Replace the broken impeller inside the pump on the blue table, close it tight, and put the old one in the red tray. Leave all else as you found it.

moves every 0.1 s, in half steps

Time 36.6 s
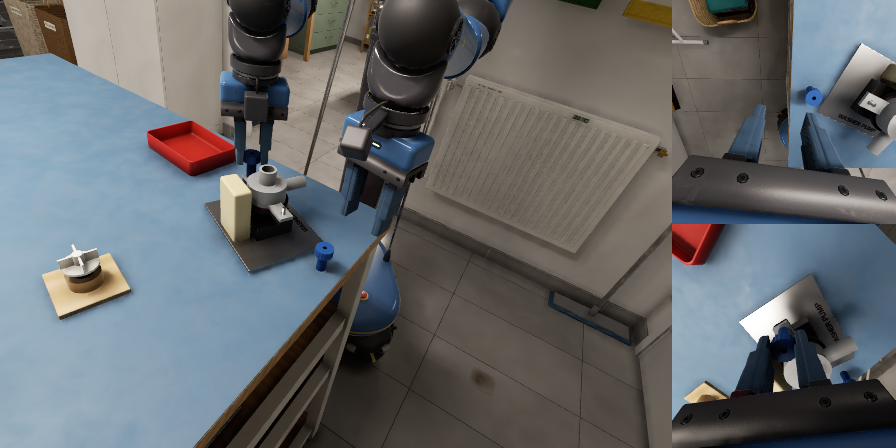C537 R478580388500600500595500532026e483529467 L521572348500600500425500566042e557522419

R500498500500392500500
R500498500500392500500
R500498500500390500500
R500498500500390500500
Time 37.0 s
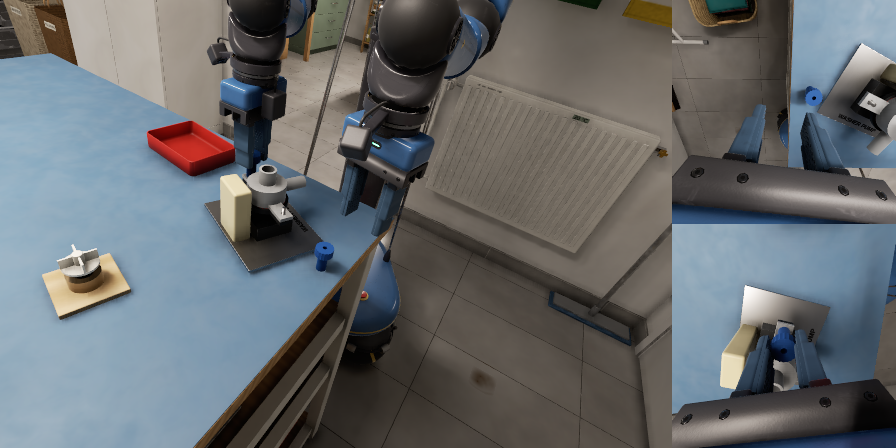C537 R478579388500600500541500591026e483529467 L521572348500600500425500566042e557522419

R500498500500390500500
R500498500500392500500
R500498500500392500500
R500498500500390500500
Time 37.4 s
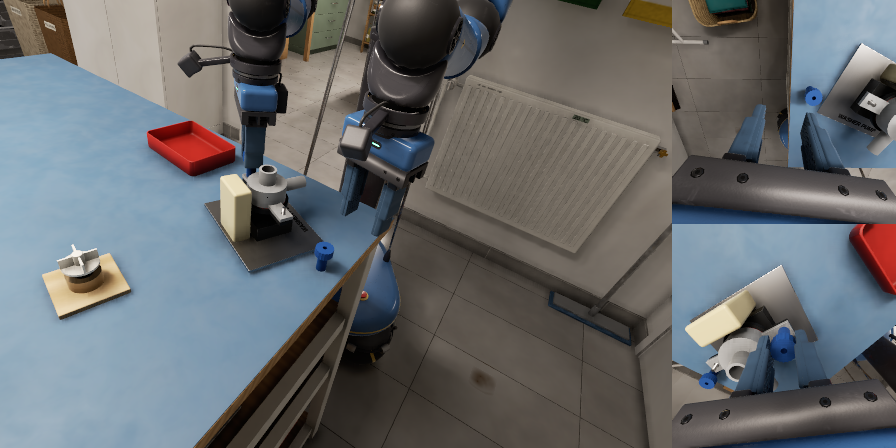C537 R478579388500600500460500592026e483529467 L521572348500600500425500566042e557522419

R500498500500390500500
R500498500500390500500
R500498500500398500510
R500498500500428500500
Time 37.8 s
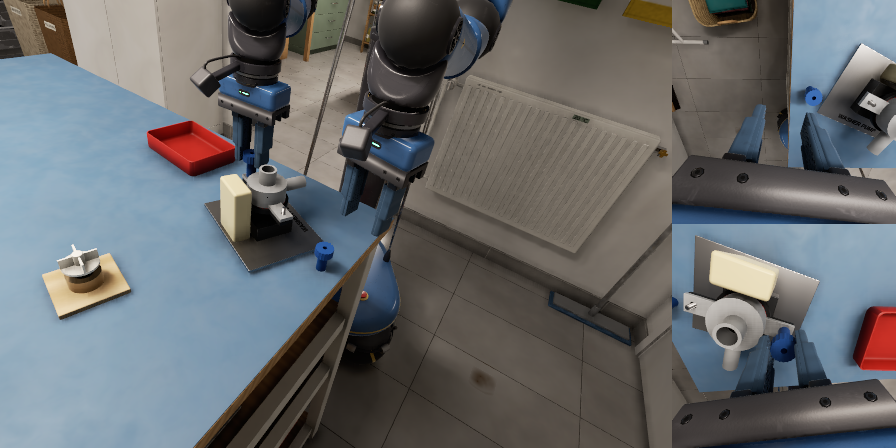C537 R478579388500600500408500538026e483529467 L521572348500600500425500566042e557522419

R500498500500472500500
R500498500500536500500
R500498500500592500500
R500500502500614500500
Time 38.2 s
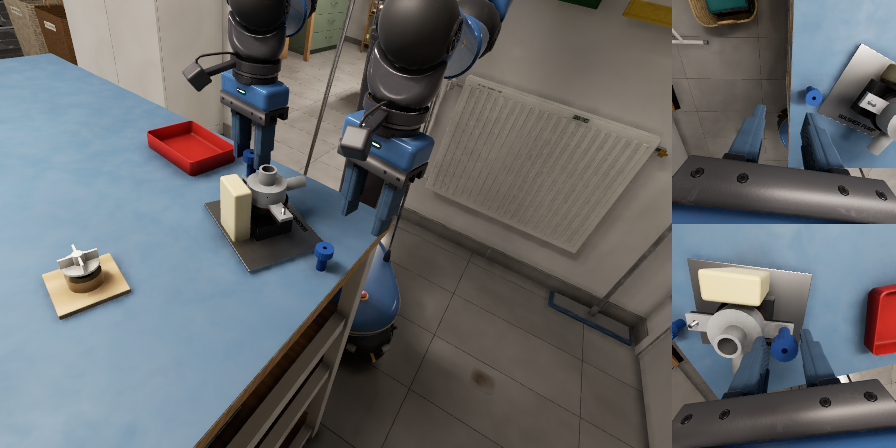C537 R478579388500600500428500570036e483529467 L521572348500600500425500566042e557522419

R500500502500618500500
R500500500500618500500
R500500500500618500500
R500500500500618500500
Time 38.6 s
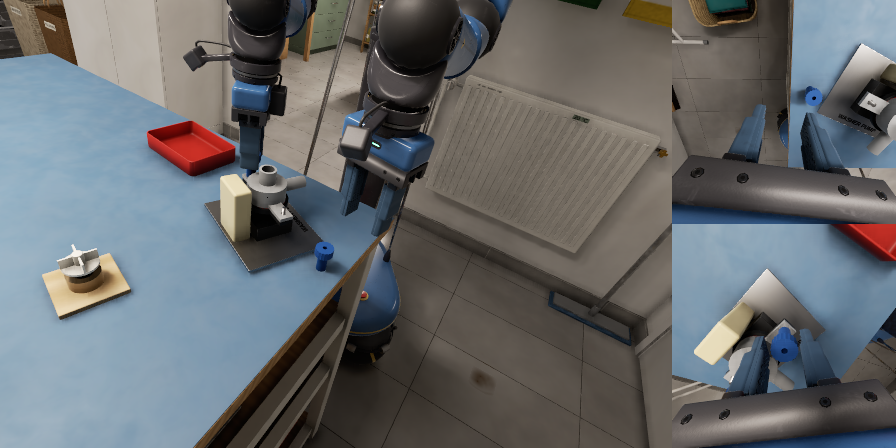C537 R478579388500600500510500600036e483529467 L521572348500600500425500566042e557522419

R500500502500618500500
R500500502500618500500
R500500500500618500500
R500498500500618500500
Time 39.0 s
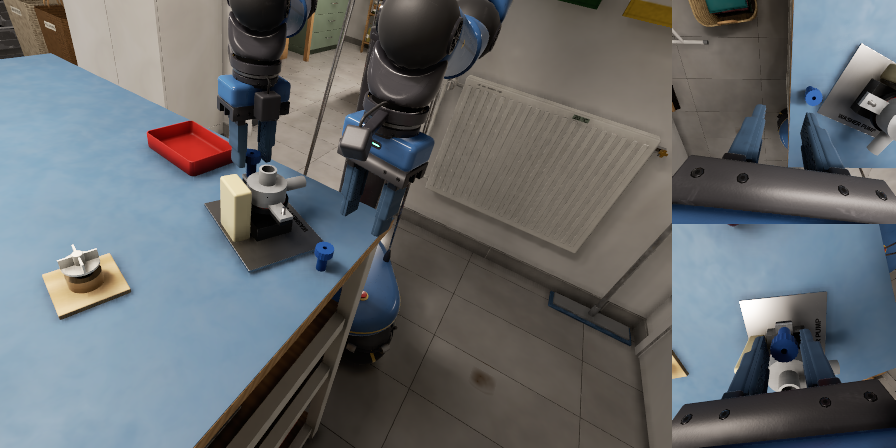C537 R478579388500600500584500554036e483529467 L521572348500600500425500566042e557522419

R500498500500618498500
R500500500500618498500
R500500502500618500500
R500498502500618500500
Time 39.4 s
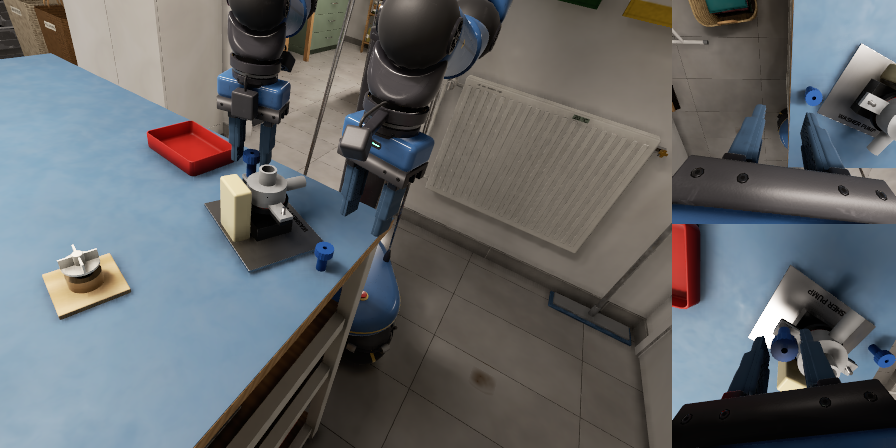C537 R478579388500600500595500469036e483529467 L521573348500600500425500566042e557522419

R502498500500618500500
R500500500500618500500
R500500500500616500500
R500500500500618500500
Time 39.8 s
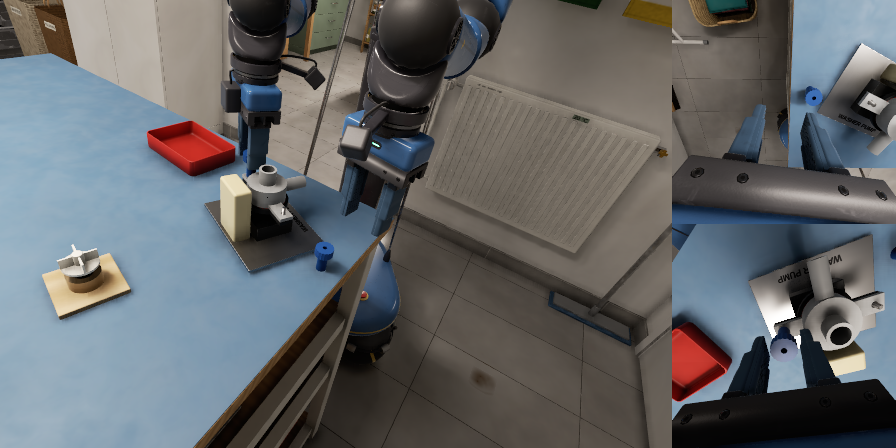C537 R478579388500600500535500406036e483529467 L521572348500600500425500566042e557522419

R500498500500618500500
R500498502500618500500
R500500502500618500500
R500500500500618500500
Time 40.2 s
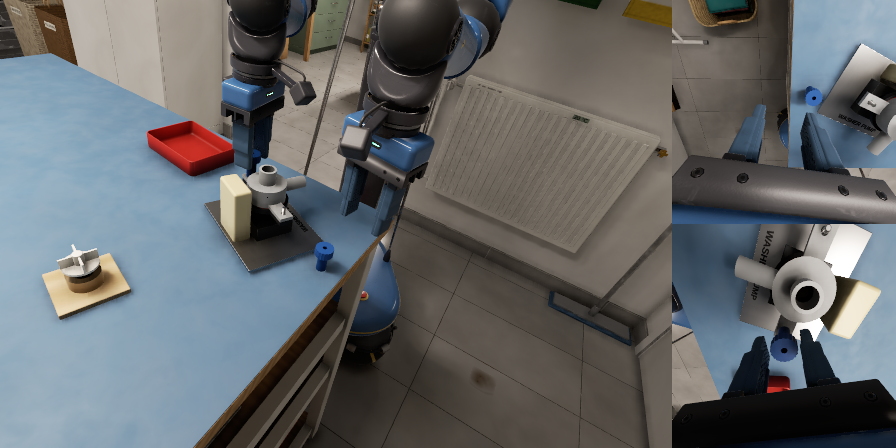C537 R478579388500600501449500414036e483529467 L521572348500600500425500566042e557522419

R500500500498618500482
R500498500498618500500
R500500502500610500500
R500500500500568500500
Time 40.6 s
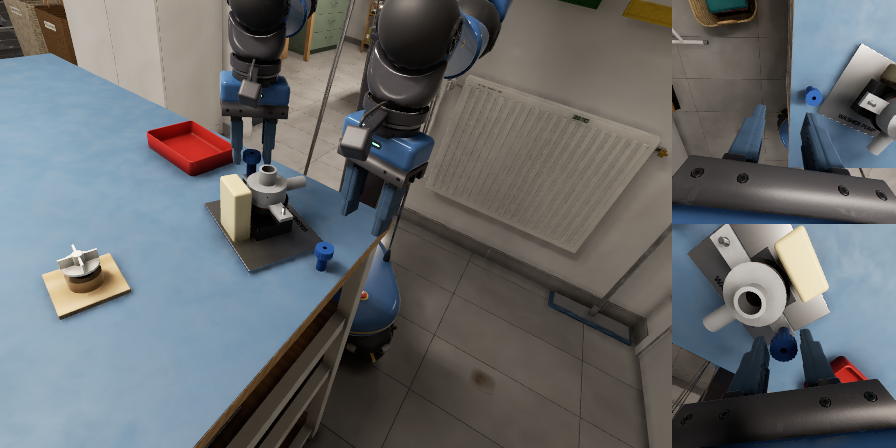C537 R478579388500600500402500479030e483529467 L521572348500600500425500566042e557522419

R500500500500524500500
hold
hold
hold
R500498500500500500490
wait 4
R500496500
hold
hold
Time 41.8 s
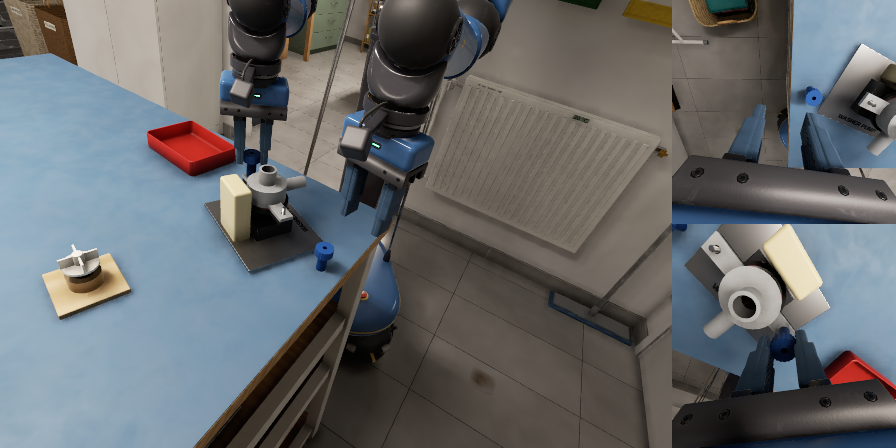C537 R478579388500600500401500484026e483529467 L521573348500600500425500566042e557522419

R500496500500450500500
R500496500500402500500
R500496500500386500500
R500496500500384500500
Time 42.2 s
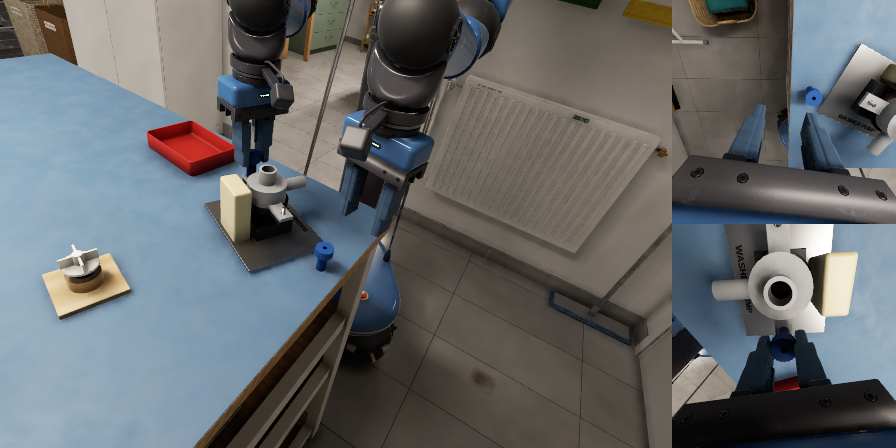C537 R478579388500600500434500425026e483529467 L521573348500600500425500566042e557522419

R500496500500382500500
R500496500500382500500
R500496500500384500500
R500496500500384500500
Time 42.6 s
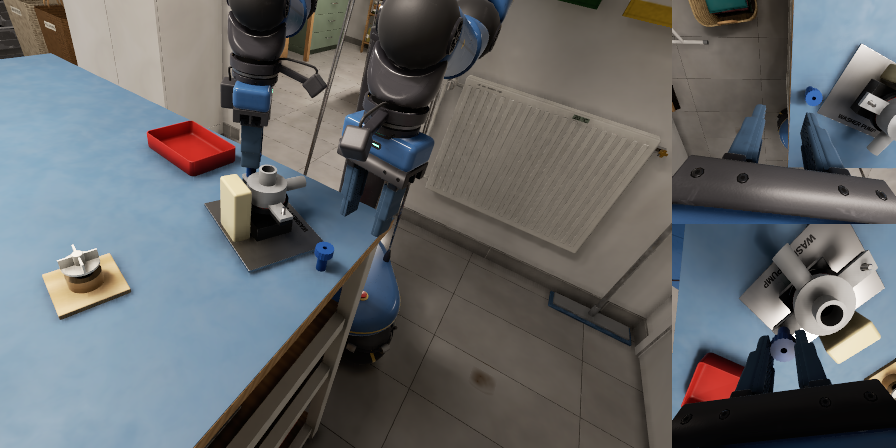C537 R478579388500600500517500401026e483529467 L521573348500600500425500566042e557522419

R500496500500384500500
R500496500500382500500
R500496502500382500500
R500496502500384500500
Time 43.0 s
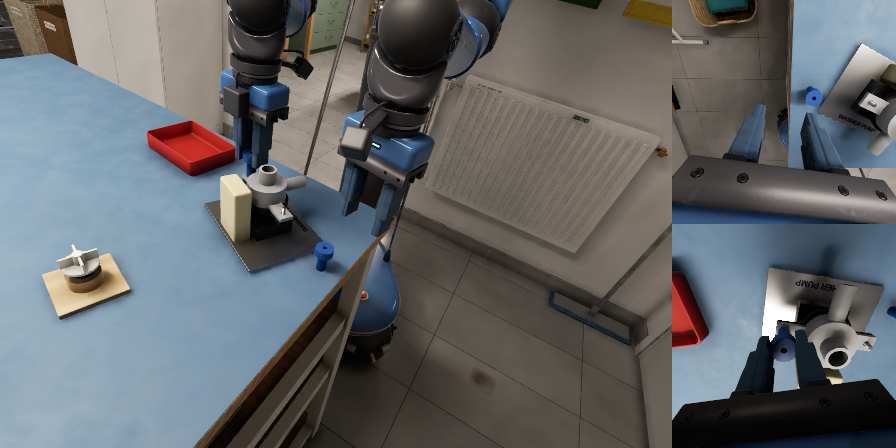C537 R478579388500600500587500451026e483529467 L521573348500600500425500566042e557522419

R500496502500384500500
R500496502500384500500
R500496502500384500500
R500496502500382500500
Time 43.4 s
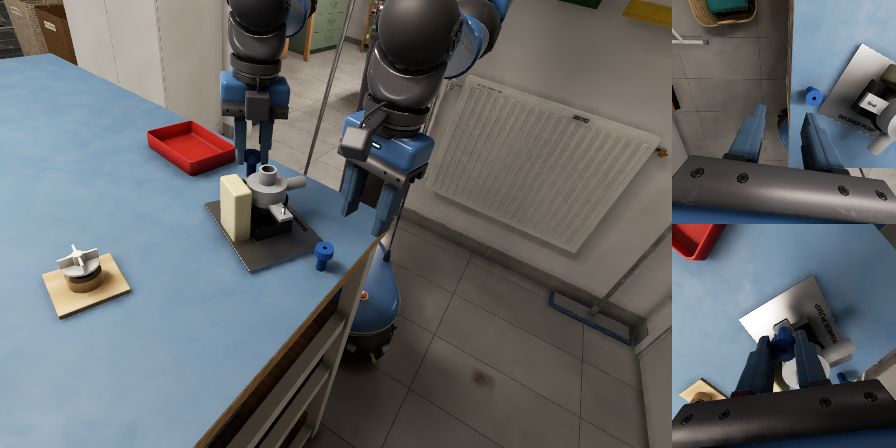C537 R478579388500600500593500537026e483529467 L521573348500600500425500566042e557522419

R500496502500382500500
R500496502500384500500
R500496502500384500500
R500496502500384500500
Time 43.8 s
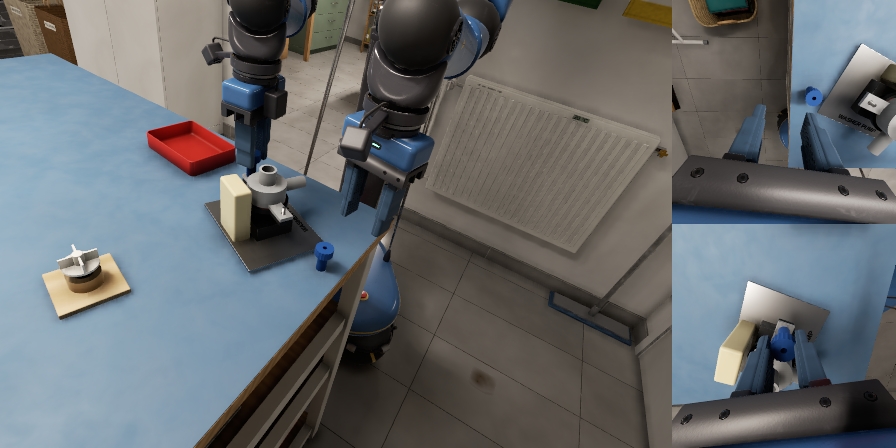C537 R478579388500600500531500595026e483529467 L521573348500600500425500566042e557522419

R500496500500382500500
R498496500500382500500
R498496500500384500500
R498496500500384500500
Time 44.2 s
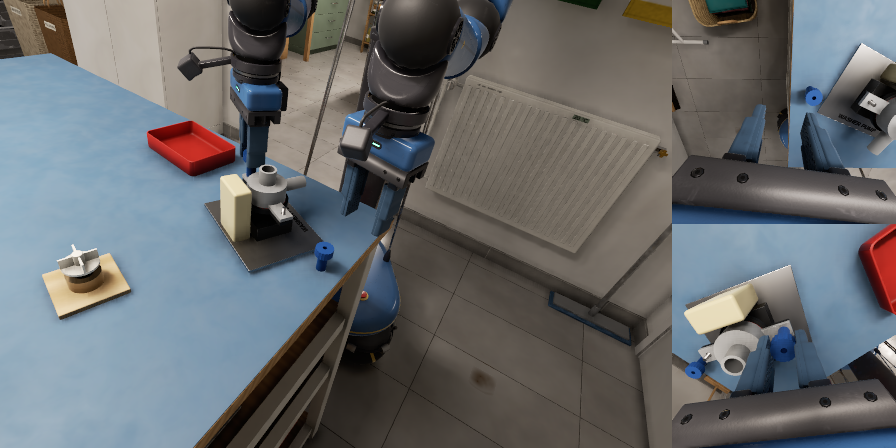C537 R478579388500600500446500584026e483529467 L521572348500600500425500566042e557522419

R500496500500384500500
R500496500500390500510
R500496500500424500500
hold
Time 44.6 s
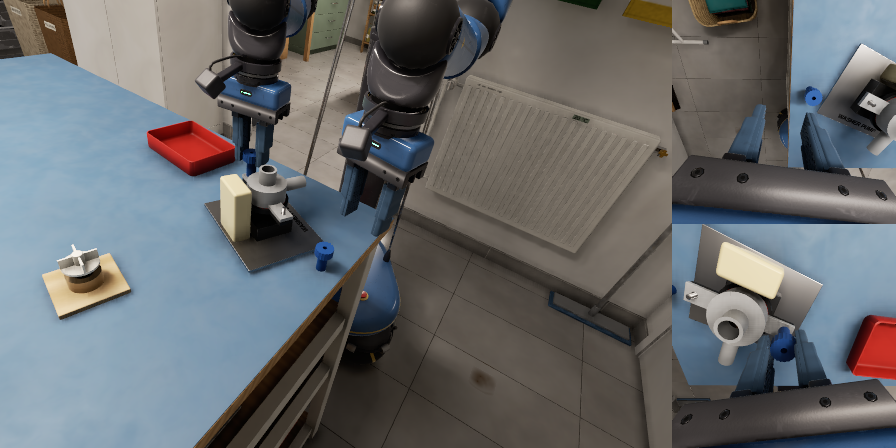C537 R478579388500600500405500532033e483529467 L521572348500600500425500566042e557522419

R500496500500536500500
R500500502500592500500
R500502502500614500500
R500500502500618500500
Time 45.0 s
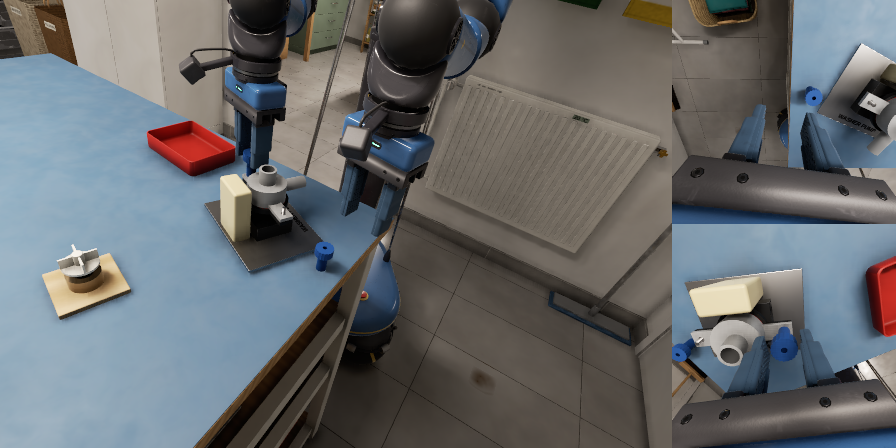C537 R478579388500600500445500584036e483529467 L521573348500600500425500566042e557522419

R500500502500618500500
R500500500500618500500
R500500500500618500500
R500498500500618500500
